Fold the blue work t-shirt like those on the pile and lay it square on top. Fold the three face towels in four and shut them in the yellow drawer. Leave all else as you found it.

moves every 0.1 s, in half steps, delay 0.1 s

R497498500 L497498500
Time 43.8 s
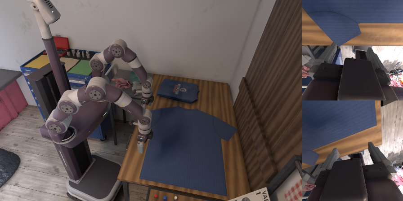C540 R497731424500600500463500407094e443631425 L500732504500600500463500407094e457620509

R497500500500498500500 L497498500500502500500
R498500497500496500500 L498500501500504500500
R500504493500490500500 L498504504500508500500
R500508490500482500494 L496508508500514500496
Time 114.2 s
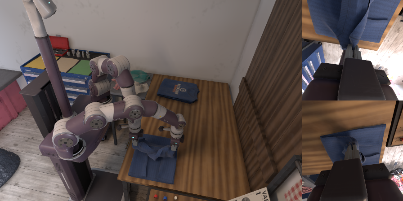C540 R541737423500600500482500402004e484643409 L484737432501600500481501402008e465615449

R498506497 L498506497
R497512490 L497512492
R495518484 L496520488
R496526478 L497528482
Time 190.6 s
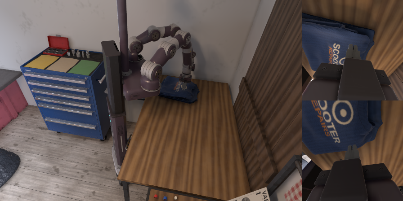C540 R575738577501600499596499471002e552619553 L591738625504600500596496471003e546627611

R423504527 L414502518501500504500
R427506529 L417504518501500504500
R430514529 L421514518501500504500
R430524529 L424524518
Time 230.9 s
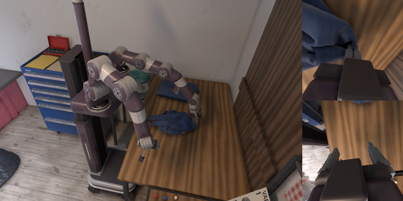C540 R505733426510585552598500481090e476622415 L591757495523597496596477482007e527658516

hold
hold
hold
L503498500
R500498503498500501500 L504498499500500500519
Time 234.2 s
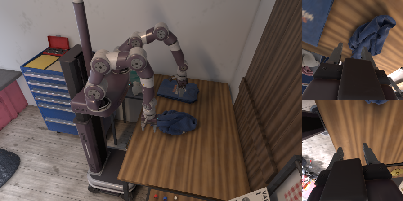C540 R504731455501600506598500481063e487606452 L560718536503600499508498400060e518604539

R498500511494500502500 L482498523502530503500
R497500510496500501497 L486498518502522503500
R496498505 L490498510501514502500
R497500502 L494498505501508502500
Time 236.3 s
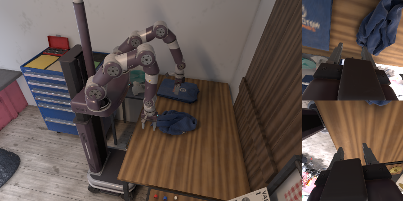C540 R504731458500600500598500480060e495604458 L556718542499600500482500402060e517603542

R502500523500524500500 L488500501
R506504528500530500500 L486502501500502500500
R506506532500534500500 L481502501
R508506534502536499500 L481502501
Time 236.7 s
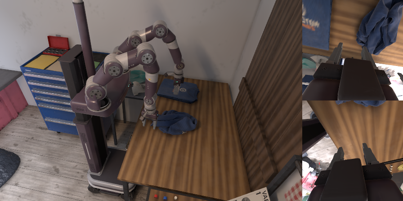C540 R505731463500600500593500462060e497605462 L554718542500600500481500402060e516602542

R508506531502536499500 L478502501
R505508531500536500500 L476502500
R506512532500536500500 L476504500
R509512533502536499500 L477506502
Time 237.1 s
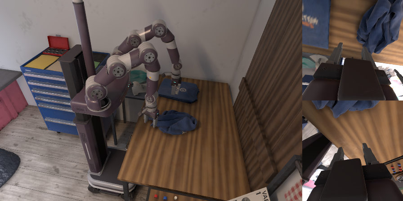C540 R506733471500600500579500438060e498607469 L549719542500600500481500402060e515601543

R508512531502536499500 L474506502
R507512530502536499500 L473506500
R507514530502534499500 L472508498
R506516528502534499500 L473506500
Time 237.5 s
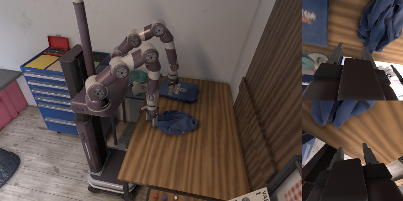C540 R508737478500600500558500419060e499610475 L544721543500600500481500402060e514601543

R504514526502534499500 L473506500
R503512525502530499500 L473506500
R506510525502528499497 L476506500
R508514529500530500500 L473510500
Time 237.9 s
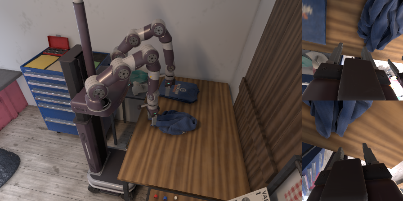C540 R509740484501600501536500407060e500614480 L539723543500600500481500402060e514600543

R508518534501534502500 L464514499
R508522534501536502500 L462516498500500497500
R506526532500536500497e494532522 L457518499e490512500
R508528529500534500500 L458516501500500500500
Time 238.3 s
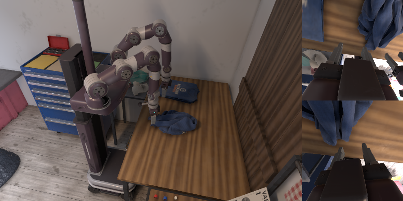C540 R511745491500600501510501401057e501619486 L532726543500600500481500402060e516601543

R504534522498534501500e495540514 L457516502e491516501
R506540515498528501500e496544508 L464516501e482516503
R503550508500518503500e500554503 L465516503e472518503
R504548502501508502500e502552499 L471510504e474512504
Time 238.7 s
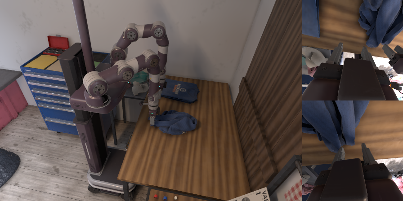C540 R512754496501600501485501401054e502627491 L523731544500600500481500402060e513604543

R502546499e499550498 L477508502e477510502
R500534500 L483504500
R500520500 L488502501
R500510500
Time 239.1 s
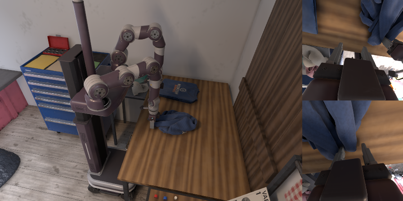C540 R512764496500600501481501402054e503637491 L519733544500600500481500402060e508607544

hold
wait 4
R498498497
hold
R498498497
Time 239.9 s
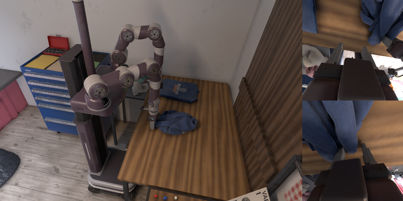C540 R512765496500600501482501402054e503639491 L518733545500600500481500402060e508607544

hold
hold
R496500498498500501486
hold
R499498498
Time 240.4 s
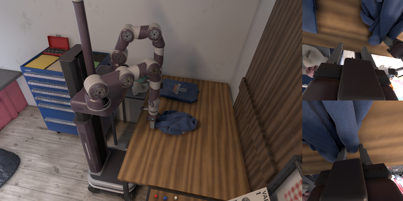C540 R512765496500600501482501402040e503639491 L518733545500600500481500402060e508607544

R499498498500500500487
hold
hold
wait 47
R497498500500500500490
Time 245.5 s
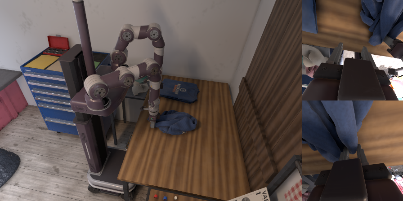C540 R512765496501600501482501402027e503639491 L518733545500600500481500402060e507607544

R497498500500500500490
R496498498500500500495
hold
R498500497
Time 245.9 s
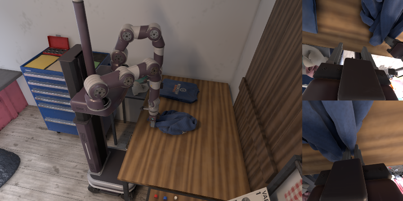C540 R512765496501600501482501402013e503639491 L518733545500600500481500402060e507607544

hold
hold
R497498500500500500493
R497498500500500500493
hold
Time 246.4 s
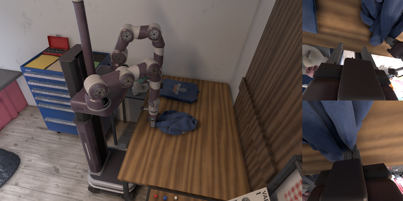C540 R512765496501600501482501402007e503639491 L518733545500600500481500402060e507607544

hold
hold
hold
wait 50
R496492498
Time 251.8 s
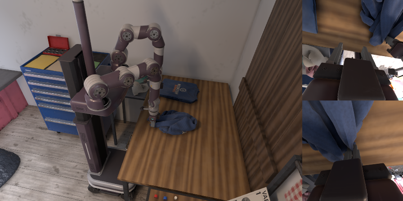C540 R512765496501600501482501402006e503639491 L518733545500600500481500402060e507607544

R496484498498502501500
R495474496
R492464493
R487458489497500502500
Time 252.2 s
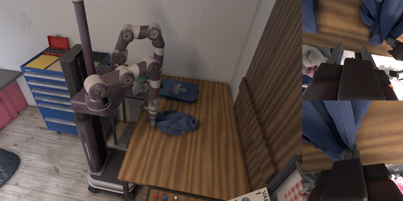C540 R512762496501600501481501402006e503636491 L518733545500600500481500402060e507607544

R485456483
R483462473
R477468462
R471474450
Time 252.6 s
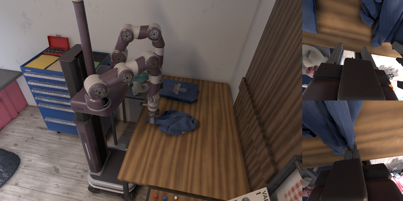C540 R510753493500600500481500402006e502626489 L518733545500600500481500402060e507607544

R468478442
R468488442
R463492443
R465496451
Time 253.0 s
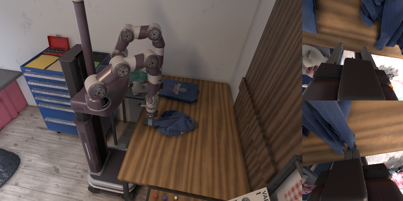C540 R507748483499600499481499402006e499622481 L518733545500600500481500402060e507607544

R477500472
R489500488
R495500496
hold
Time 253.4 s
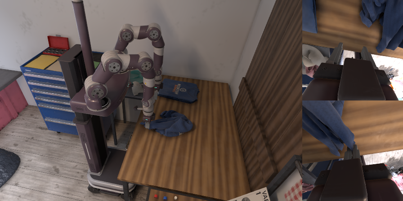C540 R502748476500600500481500402006e494621474 L518733544500600500481500402060e507607544

hold
hold
hold
hold
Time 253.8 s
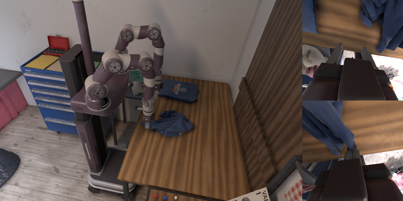C540 R502748476500600500481500402006e494621474 L518733545500600500481500402060e507607544

hold
hold
R498498497 L492498493
R499498496 L488500487500500500503
R501496494 L482502476
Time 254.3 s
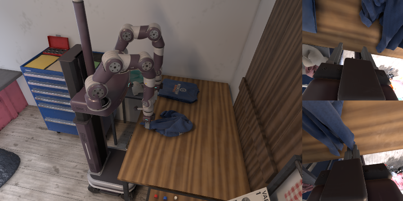C540 R502748476500600500481500402006e494621474 L517733544500600500481500402060e507607544

R503496490 L476504463
R504496485 L466510450
R505496484 L460516442500500500505
R509496481 L458518439
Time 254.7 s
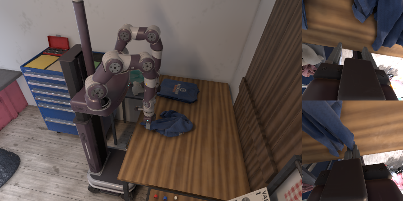C540 R503747474500600500481500402006e495621472 L512735534500600500481500402069e505608537

R509496481 L461520439
R510496483 L462524441
R510498480 L465528441
R512500479 L469532444
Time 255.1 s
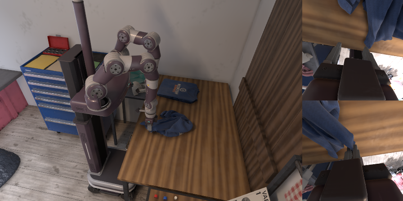C540 R506747470500600500481500402006e498620469 L504741521500600501481501402068e504613522

R512500479 L470534445
R510498483 L477532452
R509498486 L483526463
R506500491 L488518477
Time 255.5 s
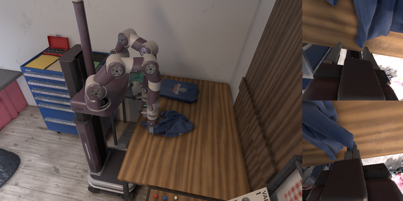C540 R509747466500600500481500402006e500620465 L499748509500600501481501402068e500620509

R504498495 L492510489
L496504495
hold
hold
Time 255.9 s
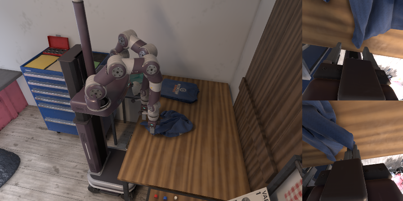C540 R510747465500600500481500402006e502620464 L498750507500600500481500402068e499623505

hold
hold
R497500502
R498500504
hold
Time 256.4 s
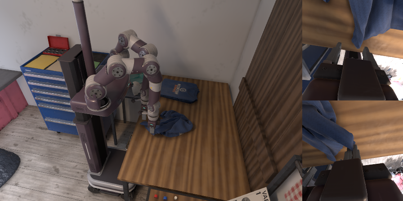C540 R510747465500600500481500402006e502620464 L498750507500600500481500402068e499623505

hold
hold
L493502498
L488508494
L481514487
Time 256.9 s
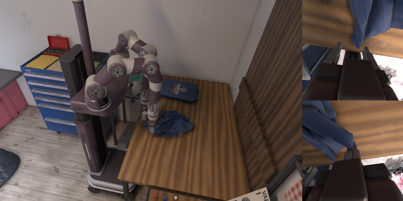C540 R510747465500600500481500402006e502620464 L497751506500600500481500402068e499624505

L478522484502498499500
L481536487
L484546492500500500495
L490544497
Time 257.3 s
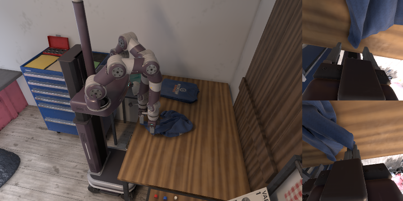C540 R510747465500600500481500402006e502620464 L493758503500600501482501402067e496630500

L497536500
L498524501
L498514501
L498506501
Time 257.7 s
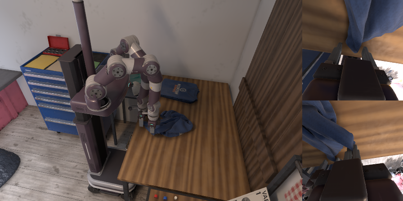C540 R510747465500600500481500402006e502620464 L493765503500600501481501402063e496638498

hold
hold
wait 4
L498500501499500498460
L498500501499500498460
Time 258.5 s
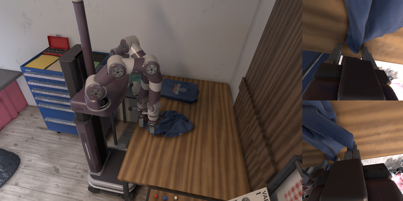C540 R510747465500600500481500402006e502620464 L493766503500600501481501402063e497639498

L500498500500500500460
L500498500500500500490
L498498501500500500490
L498498501500500500490
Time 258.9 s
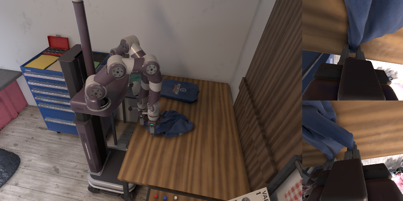C540 R510747465500600500481500402006e502620464 L493766503501600500481500402024e497639498

L498500501500500500493
L497500500500500500493
hold
L500498500
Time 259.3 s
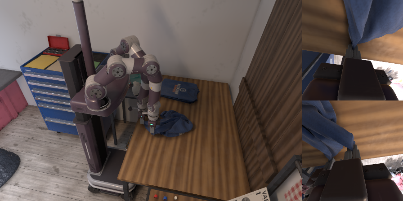C540 R510747465500600500481500402006e502620464 L493766503500600500481500402006e497639498

hold
hold
hold
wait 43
R498496501 L498492501
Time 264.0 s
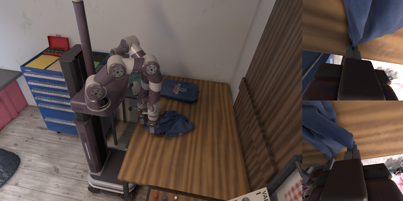C540 R510747465500600500481500402006e502620464 L493766503500600500481500402006e497639498

R498494501502500499500 L498484501
R497492500 L501472502
R497488500 L502460503
R497482500500498500500 L508448507500502500500
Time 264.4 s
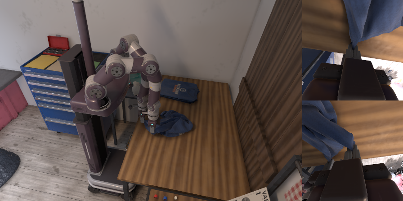C540 R510746465500600500481500402006e501620464 L493761503500600500481500402006e497636499

R500478500 L513440508
R502474499500494500500 L518438511500506500500
R500470497500490500500 L522440516501510502500
R500468497500490500500 L531442519501510502500
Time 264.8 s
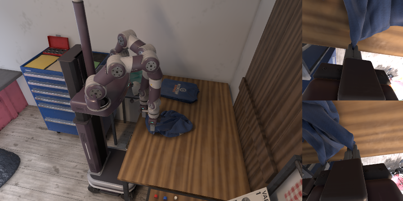C540 R511740465500600501484501401006e501615463 L497748506500600500478500402006e497623504

R502466496500490500500 L536446523500510500500
R504464495500488500500 L540446525500512500500
R501464494500488500500 L542446527500512500500
R501462494500490500500 L543448525502510499500
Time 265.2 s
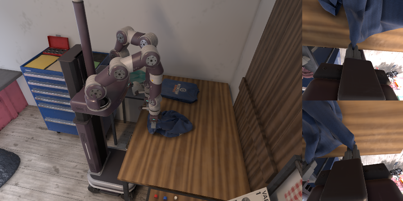C540 R512733464501600501493501400006e501607462 L505736511500600499470499405006e499611513

R502460493498490501500 L545448524503512500500
R505460494498486501500e474470494 L545448521501514502500e503458538
R504460495498484501500e458472493 L545450521500514500500e488464541
R501456494497484502500 L544450523500516500500
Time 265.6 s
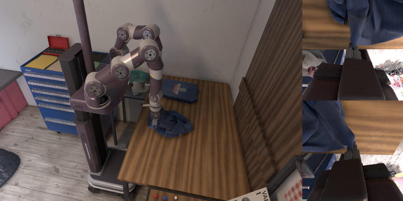C540 R513724463501600503503503400006e500599460 L515725516500600500461500408006e502600521

R503446490496484501500 L542450524500516500500
R505456494498488501500 L539458519500514500500
R505472496498490501500 L531470515502510499500
R503480498500492500500 L521480509502506499500
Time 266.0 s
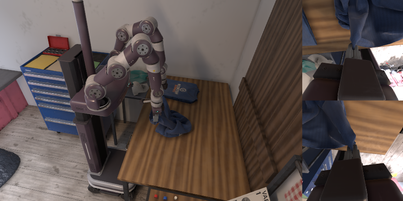C540 R514715461500600500513500401006e492593459 L524715521500600499451499413006e499594529

R500486497 L512486506502504499500
R499492498500498500500
R497496500
hold
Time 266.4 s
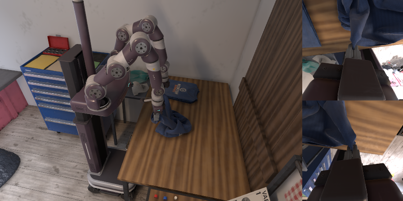C540 R515713461500600500516500401006e490590458 L526713522500600500449500414006e499592530

hold
hold
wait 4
R497492500e500494500 L500492500e503494500
R497478500e500482500 L500478500e503482500
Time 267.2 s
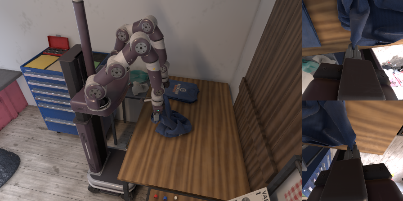C540 R514713461500600500516500401006e490590458 L526713522500600500449500414006e499592530

R498464501e500468500 L497464500e500468500
R498454501e497458500 L497454500e498458501
R497448500e494454499 L497448500e495454504
R497450500e496454498 L497450500e497456502
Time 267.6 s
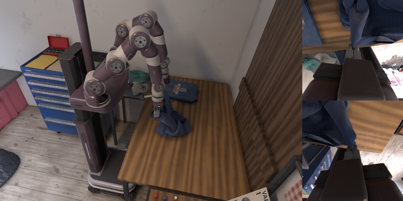C540 R515704461500600500516500401006e489584458 L526705522500600500449500414006e498585530

R497456500e502460499 L497456500e501460502
R499458498e502460499 L498458501e503460500
R499460498e502460499 L500458500e503460500
R498458501e500460500 L497458500e500460500
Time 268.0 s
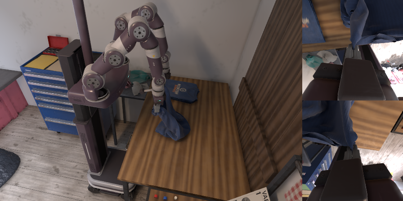C540 R515694461500600500516500401006e489574458 L527695523500600500449500414006e498575530

R496458501e500460500 L497458500e500462500
R497460500e503462500 L497458500e503462500
R497462500e504462499 L497460500e504462499
R497468500e508466501 L497468500e509468499
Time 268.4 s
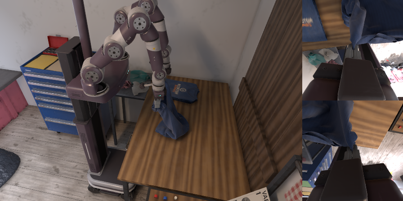C540 R515686461500600500516500401006e489565458 L526686522500600500449500414006e498566530

R497480500e508478501 L497480500e509480499
hold
hold
hold
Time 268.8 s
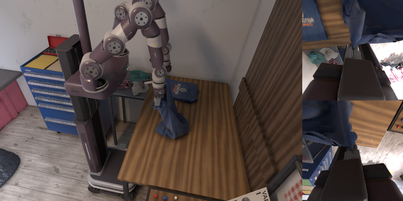C540 R515683461500600500516500401006e490560458 L526683522500600500449500414006e499562530

hold
hold
R500494497500498500500 L501496502500504500500
R502490493500496500500 L505492504500506500500
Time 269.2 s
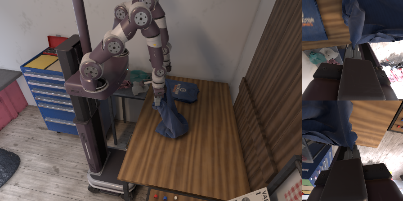C540 R514682461500600500516500401006e490560458 L526682522500600500448500414006e499561530

R506484488500490500500 L509484506500510500500
R509480481500486500500 L513478508500514500500
R512472472500480500500 L521472512500520500500
R514468468500476500500 L525468514500524500500
